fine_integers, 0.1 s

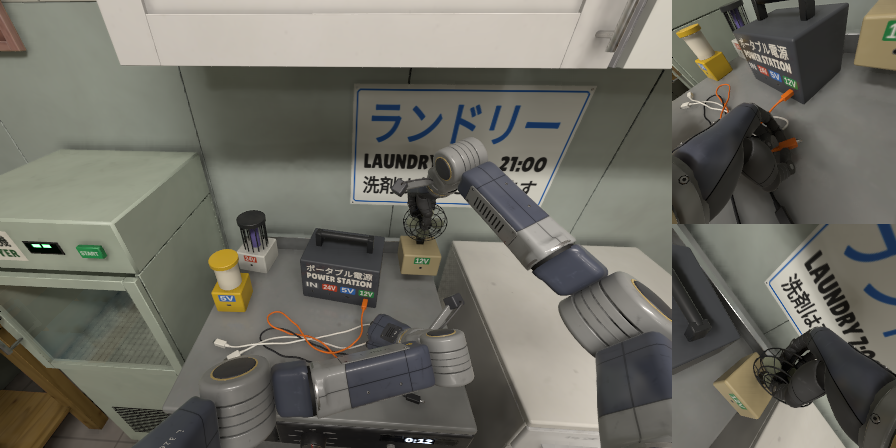R 701 -263 1058, 5 -17 -98, 99 15 2, 30, tips 16 24 124, 20 64 125, 4 73 125, -12 69 122, -27 66 109. L 504 -165 869, 30 -23 -93, -68 -73 -4, 2, tips 18 -34 106, 18 -57 108, 7 -45 62, -10 -43 55, -22 -42 50. Base. Camera 124 -9 1461, 82 -6 -57, -8 -100 0
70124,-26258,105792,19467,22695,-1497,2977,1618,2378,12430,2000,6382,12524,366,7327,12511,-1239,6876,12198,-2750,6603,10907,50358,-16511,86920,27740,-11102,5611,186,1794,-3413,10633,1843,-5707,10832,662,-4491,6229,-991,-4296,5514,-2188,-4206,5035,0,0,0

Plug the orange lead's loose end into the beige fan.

67573,-25853,105433,21255,21197,-1717,1509,1618,5578,11230,2014,4634,11932,376,6491,12293,-1238,6277,11998,-2747,6588,10905,50337,-16492,86935,27738,-11100,5616,0,1872,-4261,10216,1966,-4840,10335,662,-4493,6286,-1008,-4373,5524,-2150,-4208,5043,-1,5,3
